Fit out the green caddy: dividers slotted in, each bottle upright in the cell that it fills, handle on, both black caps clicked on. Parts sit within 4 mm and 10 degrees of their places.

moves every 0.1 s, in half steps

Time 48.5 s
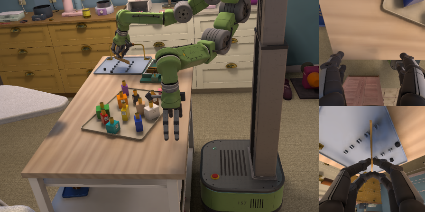C530 R428671707473591532424500436000t518494646i518507646m482506645r482496645e522613685 L499670508500600500514500599126t518574647i518426647m482426647r482574647e547615567

R537498492500542500500
R537498492502542499500
R537498492502542499500
R537500492500540500500
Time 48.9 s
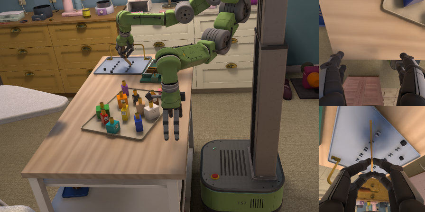C530 R435671706483590539408500461000t518494646i518507646m482506645r482496645e523613682 L499670508500600500514500599126t518574647i518426647m482426647r482574647e547615567

R535498493500542500500
R537498492500542500500
R536498491500542500500
R537498492500540500500
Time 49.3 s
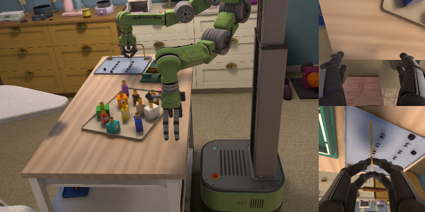C530 R442671704495590542401500489000t518494646i518507646m482506645r482496645e523612681 L499670507500600500514500599126t518574647i518426647m482426647r482574647e547615567

R537498492502540499500
R537498492502542499500
R537498492500542500500
R535498493500542500500
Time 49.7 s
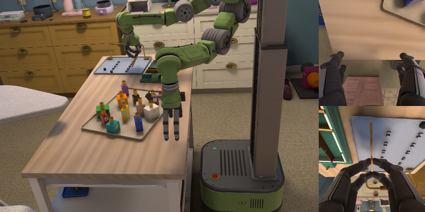C530 R450670702507590543402500518000t518494646i518507646m482506645r482496645e523610680 L499670507500600500514500599126t518574647i518426647m482426647r482574647e547615567

R537500492500542500500
R535498493500542500500
R538498494499540498500
R536498495501540497500
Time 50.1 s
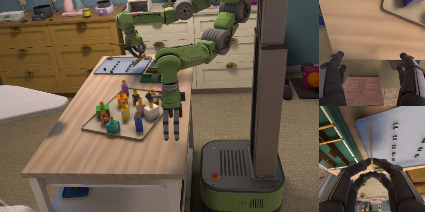C530 R458670701520590539411500545000t518494646i518507646m482506645r482496645e522608680 L499670507500600500514500599126t518574647i518426647m482426647r482574647e547615567

R538498494502542499500e498490504
R538498494500542500500e500494504
R538498494500542500500
R536498495500542500500
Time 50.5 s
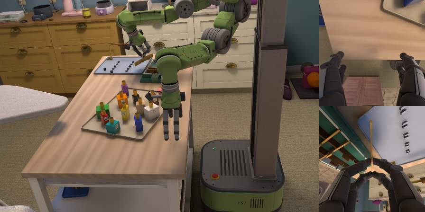C530 R464670699529590533425500566000t518494646i518507646m482506645r482496645e523606681 L499670507500600500514500599126t518574647i518426647m482426647r482574647e547614567

R536498495500542500500
R538498494499542498500
R538498494501540497500
R538500494501540497500
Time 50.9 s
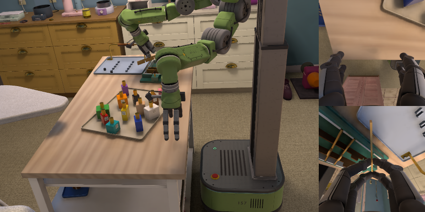C530 R473670697539589523450500587000t518494646i518507646m482506645r482496645e524603683 L499670508500600500514500599126t518574647i518426647m482426647r482574647e547614567

R536498495500542500500
R538498494500542500500
R538498494499542498500
R538498494499540498500
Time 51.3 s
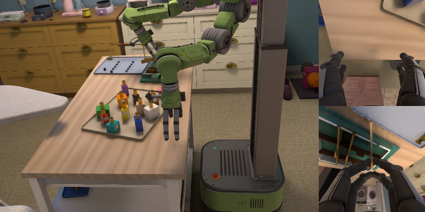C530 R480670695544589510478500598000t518494646i518507646m482506645r482496645e528599685 L499670508500600500514500599126t518574647i518426647m482426647r482574647e547614567

R538498494499540498500e522494510
R539500496499542498500e528506512
R539500496499542498500
R537502497499540498500
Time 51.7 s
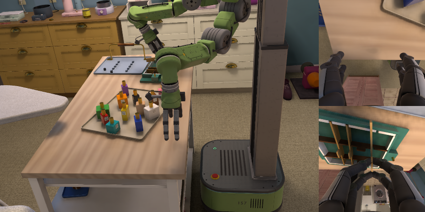C530 R487670694546589498504500600000t518494646i518507646m482506645r482496645e534599687 L499670508500600500514500599126t518574647i518426647m482426647r482574647e547614567

R534506494500536500500
R530510496502530499500
R519508496499518498500
hold
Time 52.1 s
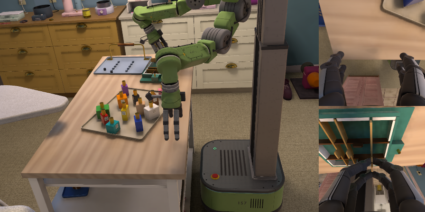C530 R493671693545589488525500597000t518494646i518507646m482506645r482496645e539598688 L499670508500600500514500599126t518574647i518426647m482426647r482574647e547614567

R501500502
hold
hold
hold
R502500499504498500500
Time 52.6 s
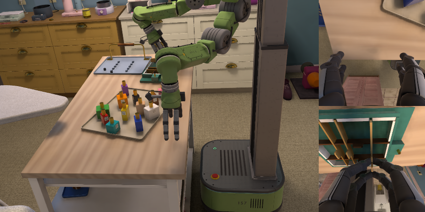C530 R492672693545588488525500597000t518494646i518507646m482506645r482496645e538598688 L499670508500600500514500599126t518574647i518426647m482426647r482574647e547614567

R503502498507498500500
R503506498
R503510501502500499500
R501510502
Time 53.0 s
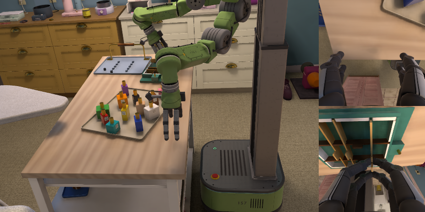C530 R493673692546589491524497597000t518494646i518507646m482506645r482496645e538599688 L499670508500600500514500599126t518574647i518426647m482426647r482574647e547614567

R500508500500498500500
R501508502500498504500
R504510502502498508500
R503508501502500508500
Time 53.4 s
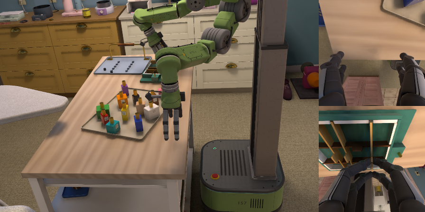C530 R492675693544590493523497597000t518494646i518507646m482506645r482496645e540601687 L499670508500600500514500599126t518574647i518426647m482426647r482574647e547614567

R503506498501502506500
R504510500499502505500
R506516503495500507500
R505518504492500507500
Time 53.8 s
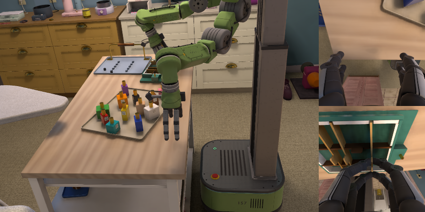C530 R493677692540591492524499597000t518494646i518507646m482506645r482496645e542603687 L499670508500600500514500599126t518574647i518426647m482426647r482574647e547614567

R505518504489500504500
R502512503
hold
hold
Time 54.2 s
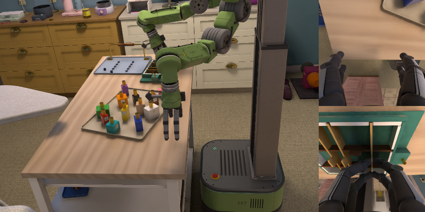C530 R493680693538592487524504597000t518494646i518507646m482506645r482496645e543604688 L499670508500600500514500599126t518574647i518426647m482426647r482574647e547614567

R503500501t500519490i499471482m500474484r500526483 L470498515498512497500t500497500i500503500m500503500r500497500
Rt500507497i500489495m500490495r500510495 L439496531498526492500t500492500i500509500m500509500r500491500
R501498502t500499500i500501500m500501500r500499500 L417494541497534490500t500488500i500512500m500512500r500488500
Rt500499500m500501500r500499500 L412494544497536490500t500489500i500511500m500511500r500489500
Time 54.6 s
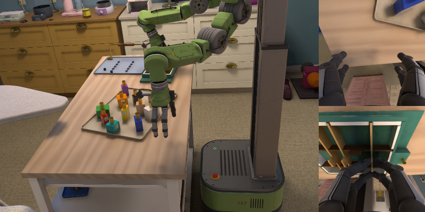C530 R493680693538592487524504597000t518493646i518508647m482507646r482496646e543604688 L491670511504600499525500597120t518568647i518432647m482432647r482568647e542613566

Rt500498500i500501500m500501500r500499500 L409494546497538490500t500492500i500511500m500511500r500489500
R503494501t500498499i500501499m500501499r500499499 L410494545497538490500t500494500i500511500m500511500r500489500
R503474501t500495500i500505500m500505500r500493500e502494499 L410494545495538491500t500495500i500511500m500511500r500489500
R504452502500498500500t500494500i500506500m500505500r500492500 L410494545493538492500t500495500i500511500m500511500r500489500
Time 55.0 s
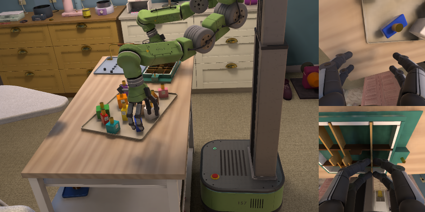C530 R493678693538592487524504597005t518490646i518510646m482509646r482493645e544603688 L470669521512599493552500585093t518556647i518448647m482448647r482552647e529610565

R503446517500488504500t500496500i500505500m500505501r500493501 L410494548493538492500t500493500i500511500m500511500r500489500
R503454533501476506500t500498500i500502500 L410494548494536494500t500492500i500511500m500511500r500489500
R504462546502466508500 L411496547493536495500t500491500i500512500m500512500r500488500
R501464550502462511500r500499500 L415498545493536495500t500491500i500512500m500512500r500488500
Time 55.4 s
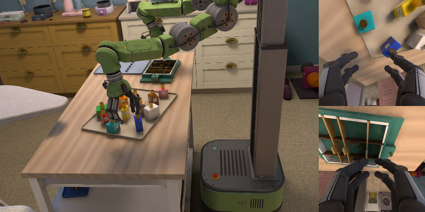C530 R493668699535593493509504600014t518485646i518515647m482514646r482486646e546600688 L451669530515598485573500569071t518547647i518461647m482461647r482539647e514606567

R504468551503462512500m500501500 L425502539493532495500t500491500i500512500m500512500r500488500
R505468553501462513500 L439506531494526497500t500491500i500512500m500512500r500488500
R505470553500460512500 L467506519496516500500t500489500i500506500m500506500r500494500
R504470551500460512500e513518506 L491500508t500488500i500505500m500505500r500495500e494498506
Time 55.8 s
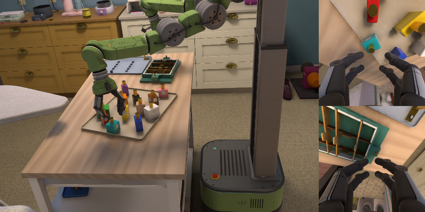C530 R493662708528596501485503599014t518485646i518515647m482515646r482486646e551602689 L439670536515596478584499555048t518537647i518473647m482473647r482527647e504601569

R505470553500462512500 L503498501t500488500
R505470553497462511500 Lt500494498i500512497m500512497r500488497
R503470554497460511500 Lt500498500i500501500m500501500r500499500
R503472554497460511500 Lt500498500i500499500m500499500r500501500
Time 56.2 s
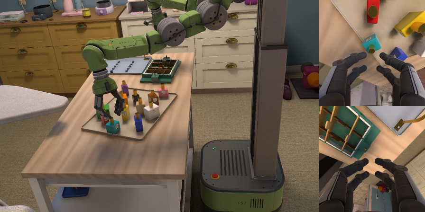C530 R493656720518598507455502589014t518485646i518515647m482515646r482486646e554605690 L438670536514597478584500554028t518525646i518481646m482481646r482519646e504602569

R505472553494462510500
R503470554494462510500
R503468554494462510500
R503468554494460510500
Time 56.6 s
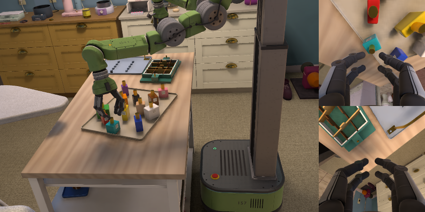C530 R493650731508599506432501574014t518485646i518515647m482515646r482486646e555606693 L438670536514597478584500554031t518523647i518477646m482477646r482523646e504602569

R504470551492460509500
R502470552492462509500e490478527 Le497504499
R503474549492466507500
R503476542494472506500
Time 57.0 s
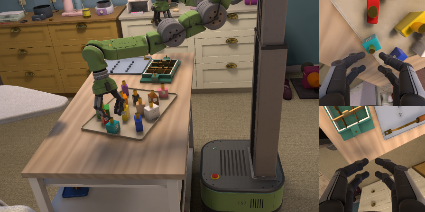C530 R493644742501600502415500553014t518485646i518515647m482515646r482486646e553603698 L438670536514597478584500554031t518523647i518477646m482477646r482523646e504602569

R504488523498482504500
R502494508
hold
hold
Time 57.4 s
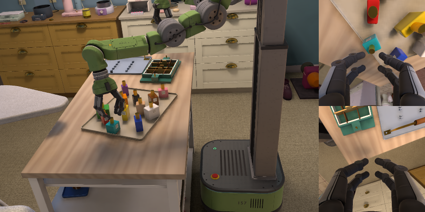C530 R493642745499600500411499546014t518485646i518515647m482515646r482486646e552602700 L438670536514597478584500554031t518523647i518477646m482477646r482523646e504602569

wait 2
L503498501
hold
L504498500
hold
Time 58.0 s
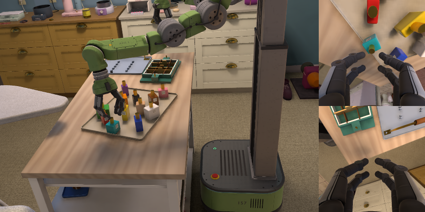C530 R493642744499600500411499546014t518485646i518515647m482515646r482486646e552602700 L438670536514597478584500554031t518523647i518477646m482477646r482523646e504602569

hold
L500510500500502500500t500497500i500502500m500502500r500498500
L500524500500504500500t500492500i500508500m500508500r500492500
L500534500t500488500i500512500m500512500r500488500
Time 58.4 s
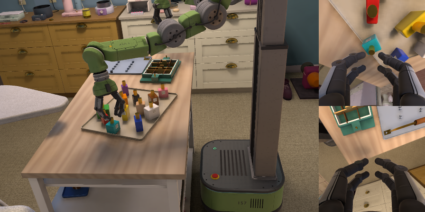C530 R493642744499600500411499546014t518485646i518515647m482515646r482486646e552602700 L438672536514597478585500553025t518520647i518479647m482479647r482521647e504603569

L500532500500502500500t500498499i500503499m500503499r500497499
L502520499t500493497i500510496m500510496r500490496
Lt500488495i500517493m500516493r500484493
L503498501t500484494i500522491m500521491r500479491
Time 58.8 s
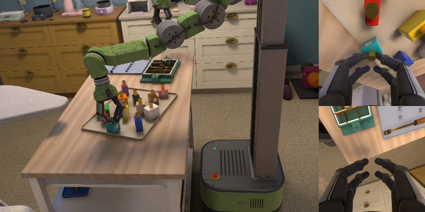C530 R493642744499600500411499546014t518485646i518515647m482515646r482486646e552602700 L438677536514597478585500552012t518514645i518486645m482491643r482509643e503604569

hold
L503498501i500522490
Lt500485494
L504478502
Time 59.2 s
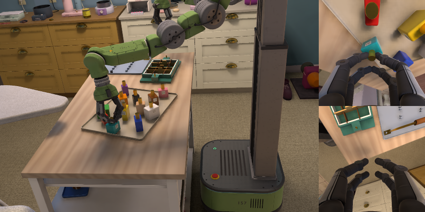C530 R493642744499600500411499546014t518485646i518515647m482515646r482486646e552602700 L438677536514597478585500552011t518513646i518486645m482494642r482506642e503604569

L505440509
L507410524
L514400545500498500500
L522414570500496500500e520484530
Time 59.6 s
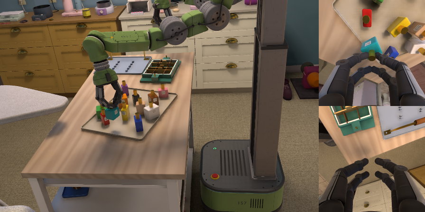C530 R493642744499600501411499546014t518485646i518515647m482515646r482486646e552602700 L440660542513597478585501552011t518513646i518486645m482494642r482506642e507601572

Re498500501 L527438591502494499500e523490540
L531464605502492499500
L533486613501492497500
L534500614501492497500
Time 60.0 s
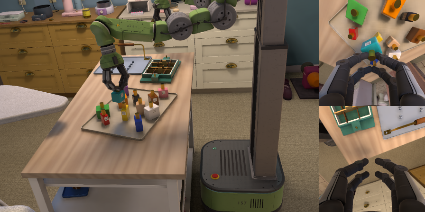C530 R493642745499600500411499546014t518485646i518515647m482515646r482486646e552602700 L446654563514597478583501556011t518513646i518486645m482494642r482506642e513600580

L534506614502494499500
L534506614502494499500
L535508616502492499500
L534506614502492499500
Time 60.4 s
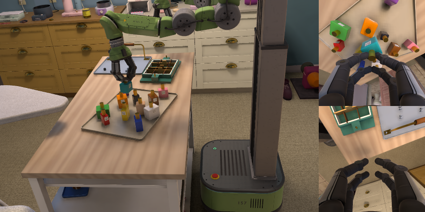C530 R493642745499600500411499546014t518485646i518515647m482515646r482486646e552602700 L452655587515597479580501560011t518513646i518486645m482494642r482506642e519599589

L534508614502494499500e511498540
L534506614502494499500
L533508613502492499500
L533506613502492499500
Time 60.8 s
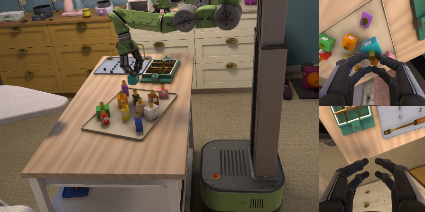C530 R493642745499600500411499546014t518485646i518515647m482515646r482486646e552603700 L458657610517596480577500564011t518513646i518486645m482494642r482506642e521597597

L533506613502494499500
L535506612500494500500
L534506610500492500500e495492547
L532506611503492501500
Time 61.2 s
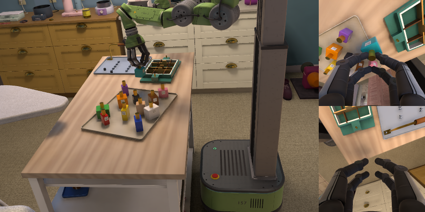C530 R493643745499600500411499546014t518485646i518515647m482515646r482486646e552603700 L465659633518596480574501567011t518513646i518486645m482494642r482506642e521595607

L531506609503494501500
L531506605503494501500
L531508598502494499500
L528510588502494499500t500485493i500521491
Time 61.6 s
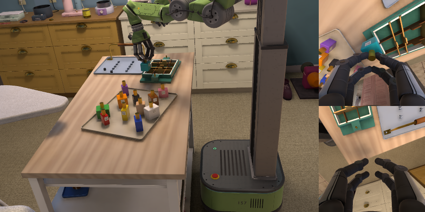C530 R493643745499600500411499546014t518485646i518515647m482515646r482486646e552603700 L471661655519596481571500570011t518513646i518486645m482494642r482506642e519592618

L523514575
L516512551503498501500
L509506523
hold
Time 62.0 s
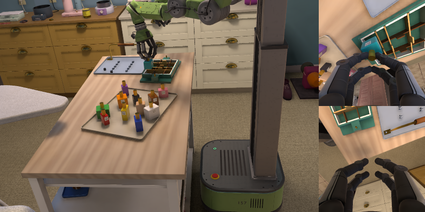C530 R493643745499600500411499546014t518485646i518515647m482515646r482486646e552603700 L473663665519596481570500571011t518513646i518486646m482494642r482506642e518590625

hold
hold
hold
hold
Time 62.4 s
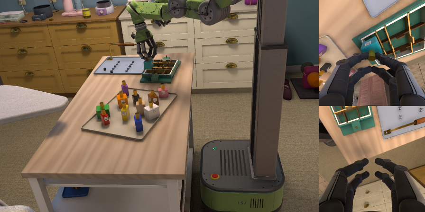C530 R493642745499600500411499546014t518485646i518515647m482515646r482486646e552603700 L473663664519596482570500571011t518513646i518486646m482494642r482506642e518590624

L501498497
hold
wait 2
L502508496500496500500
L502520496502494499500e496516498
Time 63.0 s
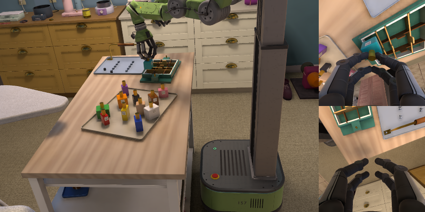C530 R493642745499600500411499546014t518485646i518515647m482515646r482486646e552603700 L473663664519597482569500572011t518513646i518486646m482494642r482506642e518591624

L502532496
L501536497
L501536497
L503534498
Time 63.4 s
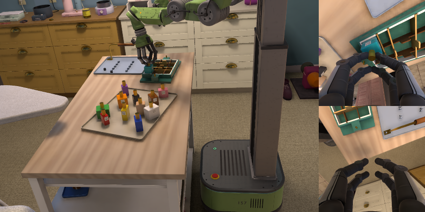C530 R493642745499600500411499546014t518485646i518515647m482515646r482486646e552603700 L473671664520596483568499573011t518513646i518486646m482494642r482506642e517595624

L503522498
hold
hold
hold
Lt500492497i500511496m500506498r500494498
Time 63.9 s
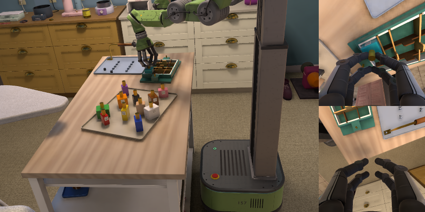C530 R493643745499600500411499546014t518485646i518515647m482515646r482486646e552603700 L473674664520597483568499573011t518513646i518486646m482494642r482506642e517596624

Lt500499500i500501500m500501500r500499500
L501496497t500501500i500499500m500499500r500501500e500506500
L502492496t500502500i500499500m500499500r500501500
L502466496t500502499i500498499m500498499r500502499
L503442494500502500500t500502500i500498500m500498500r500502500
